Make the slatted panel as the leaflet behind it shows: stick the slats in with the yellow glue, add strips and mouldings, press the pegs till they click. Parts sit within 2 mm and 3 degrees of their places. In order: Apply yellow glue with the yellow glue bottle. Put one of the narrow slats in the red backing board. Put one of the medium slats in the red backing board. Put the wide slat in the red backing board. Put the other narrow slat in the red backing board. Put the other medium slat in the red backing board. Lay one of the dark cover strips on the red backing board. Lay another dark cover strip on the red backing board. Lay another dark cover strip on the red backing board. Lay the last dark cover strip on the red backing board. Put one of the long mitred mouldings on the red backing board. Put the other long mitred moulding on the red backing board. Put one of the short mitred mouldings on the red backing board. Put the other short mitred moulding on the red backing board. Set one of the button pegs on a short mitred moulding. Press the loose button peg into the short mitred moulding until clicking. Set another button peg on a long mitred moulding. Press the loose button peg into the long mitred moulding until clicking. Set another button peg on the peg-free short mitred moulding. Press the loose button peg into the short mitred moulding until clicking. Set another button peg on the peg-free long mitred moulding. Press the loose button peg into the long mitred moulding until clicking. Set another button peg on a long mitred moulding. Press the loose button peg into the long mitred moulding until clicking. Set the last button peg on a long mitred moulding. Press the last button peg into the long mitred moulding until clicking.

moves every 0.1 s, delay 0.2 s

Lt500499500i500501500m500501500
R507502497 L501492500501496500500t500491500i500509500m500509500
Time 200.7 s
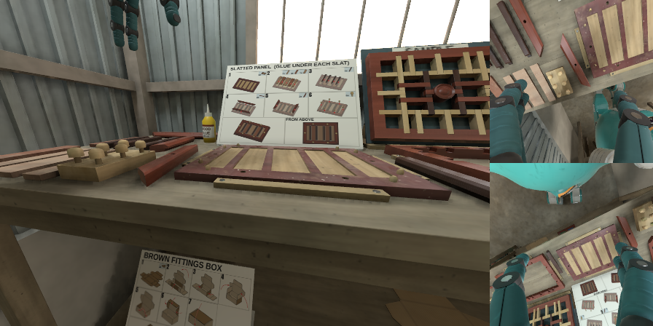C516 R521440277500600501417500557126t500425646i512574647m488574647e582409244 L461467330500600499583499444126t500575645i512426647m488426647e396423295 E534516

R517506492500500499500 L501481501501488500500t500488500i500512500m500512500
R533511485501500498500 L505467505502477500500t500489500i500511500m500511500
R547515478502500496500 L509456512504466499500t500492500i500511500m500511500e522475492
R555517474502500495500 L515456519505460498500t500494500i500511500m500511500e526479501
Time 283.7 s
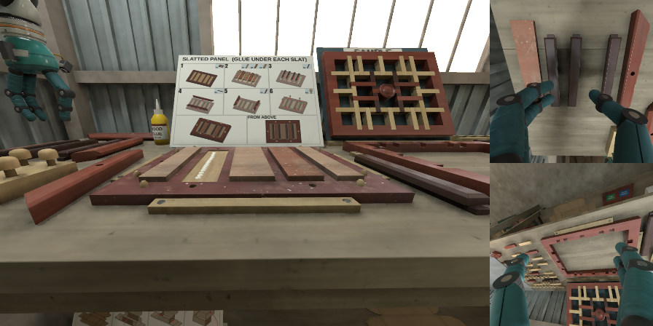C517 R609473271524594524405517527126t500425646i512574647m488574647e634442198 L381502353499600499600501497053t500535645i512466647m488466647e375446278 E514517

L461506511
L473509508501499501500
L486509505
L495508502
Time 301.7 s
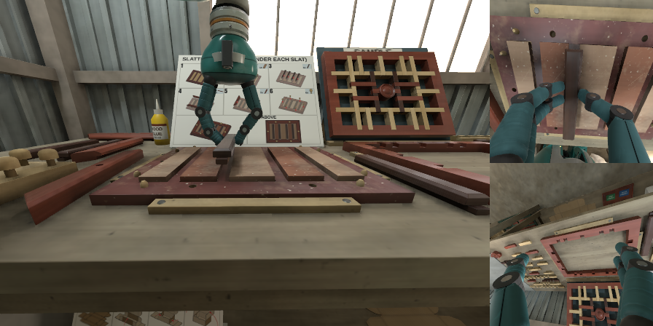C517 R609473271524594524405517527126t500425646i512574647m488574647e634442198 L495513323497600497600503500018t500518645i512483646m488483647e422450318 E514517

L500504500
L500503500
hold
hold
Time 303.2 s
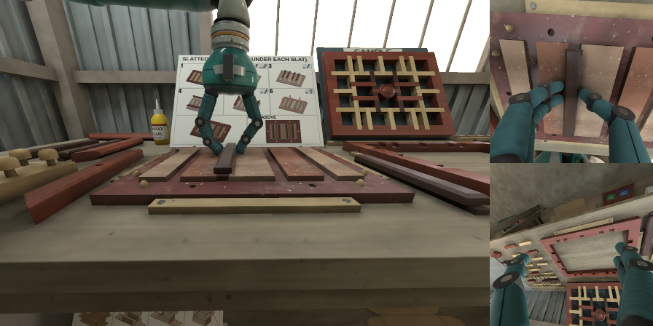C517 R609473271524594524405517527126t500425646i512574647m488574647e634442198 L495515323496600498600504501025t500521645i512479647m488479647e422451318 E514517

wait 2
L497488501t500503500i500498500m500498500
L491477503
L472473508
L452477513
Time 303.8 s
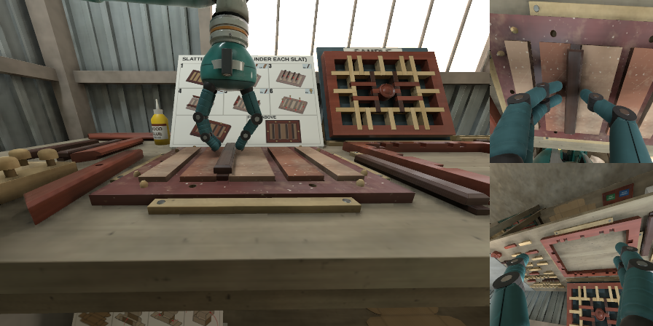C517 R609473271524594524405517527126t500425646i512574647m488574647e634442198 L493510324496600498600504501029t500523646i512478647m488477647e420449317 E514517

L441483517e449491473
L438489517500500500500
L437492518501500500500
L437494518
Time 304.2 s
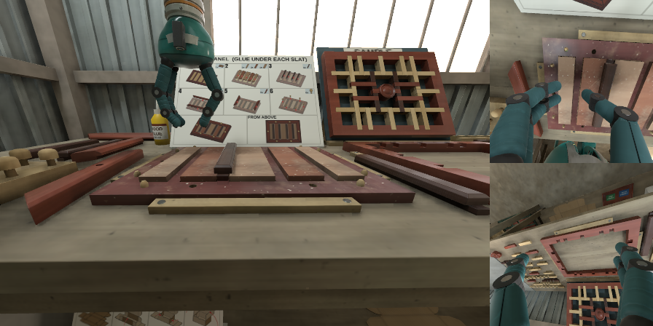C517 R609473271524594524405517527126t500425646i512574647m488574647e634442198 L470503330497600498600503501030t500524646i512477647m488477647e401446307 E514517

L437496518
L437496518
L436496518
L437498518501500500500
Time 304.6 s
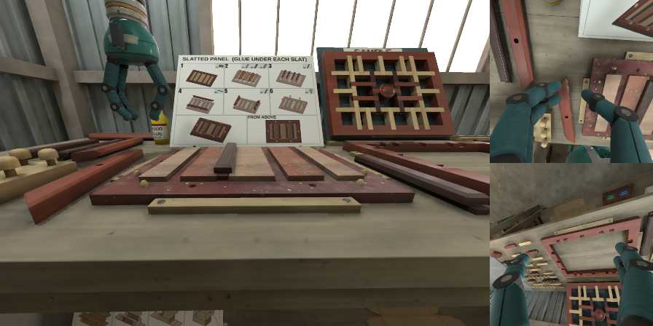C517 R609473271524594524405517527126t500425646i512574647m488574647e634442198 L443500338497600499600503501030t500524646i512477647m488477647e385447293 E514517

L440500517
L444503516
L456506513
L469509509
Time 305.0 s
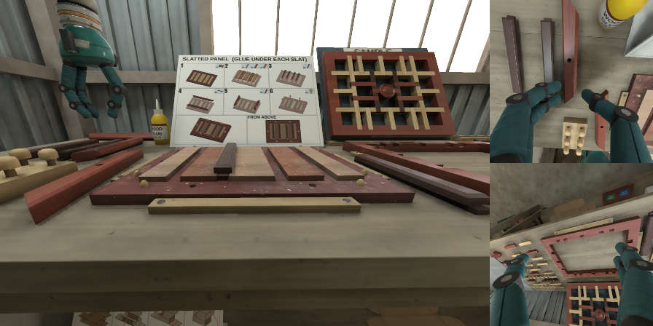C517 R609473271524594524405517527126t500425646i512574647m488574647e634442198 L417500346498600499600502501030t500524646i512477647m488477647e378447283 E514517

L483510505
L493510502
L498507500
L500504500
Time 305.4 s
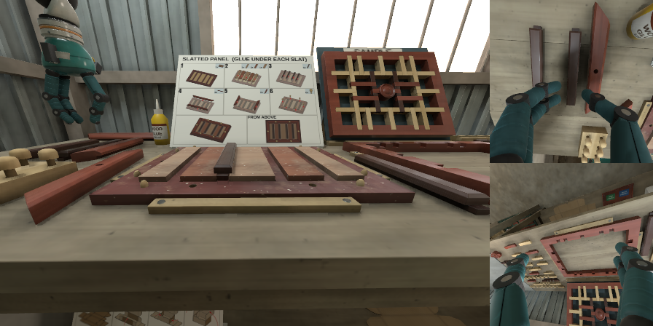C517 R609473271524594524405517527126t500425646i512574647m488574647e634442198 L408504349497600499600503501030t500524646i512477647m488477647e377447281 E514517

hold
hold
hold
L501511500
L502522501500501500500
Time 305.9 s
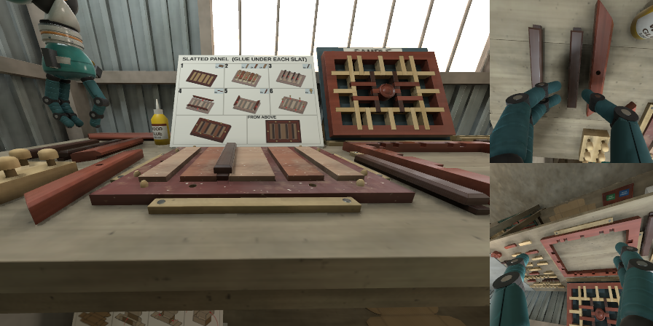C517 R609473271524594524405517527126t500425646i512574647m488574647e634442198 L408505349497600500600503501030t500524646i512477647m488477647e376447281 E514517

L501527501
L501526501
L501520500
L500512500
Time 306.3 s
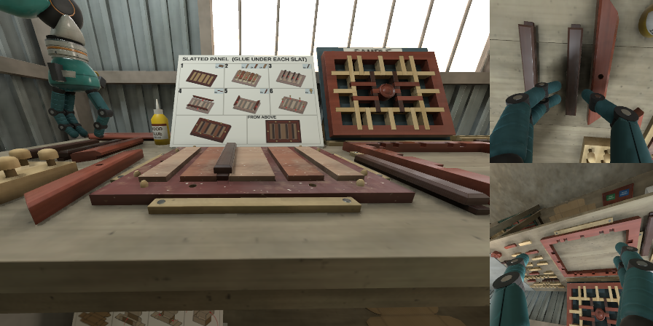C517 R609473271524594524405517527126t500425646i512574647m488574647e634442198 L409514349497600499600503500030t500524646i512477647m488477647e377449282 E514517

L500506500
L500503500
L500502500
Lt500501500
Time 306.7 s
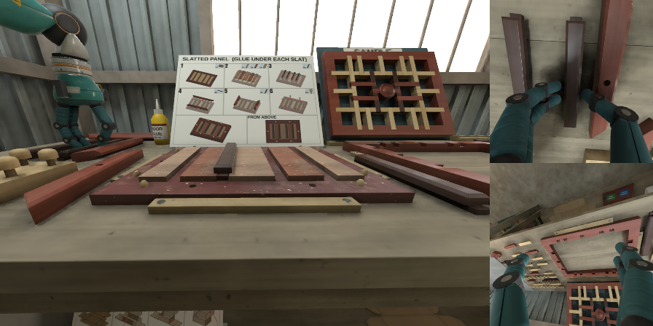C517 R609473271524594524405517527126t500425646i512574647m488574647e634442198 L409519349497600500600503500030t500524645i512477647m488477647e377450283 E514517

L500500500
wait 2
Lt500495500i500506500m500506500
hold
Lt500495500i500506500m500506500
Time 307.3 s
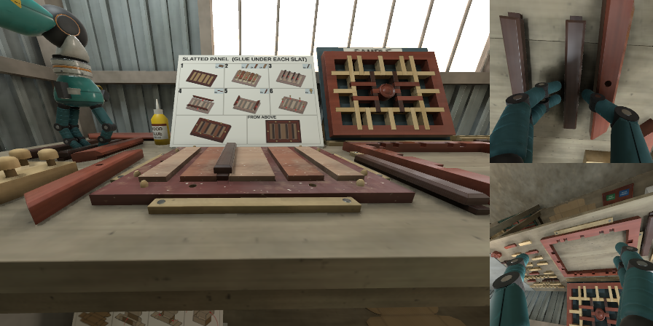C517 R609473271524594524405517527126t500425646i512574647m488574647e634442198 L409520349497600500600503500030t500524645i512477647m488477647e377450283 E514517

Lt500495500i500506500m500506500
Lt500499500i500501500m500502500
Lt500495498i500504498m500505498
Lt500490496i500508497m500508497
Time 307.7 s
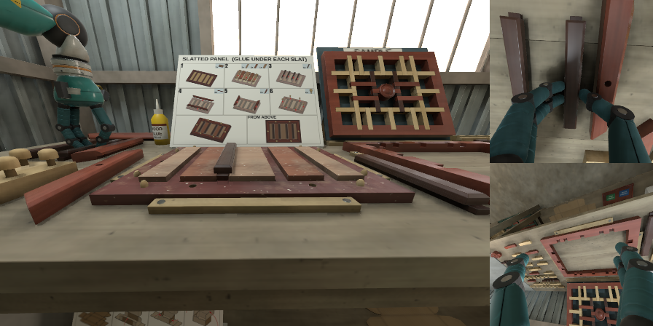C517 R609473271524594524405517527126t500425646i512574647m488574647e634442198 L409519349497600500600503500020t500520646i512483647m488483647e377450283 E514517

Lt500486495i500511496m500510496
Lt500487495i500510496
Lt500487495i500511496m500511496
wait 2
L501487500
L504473498
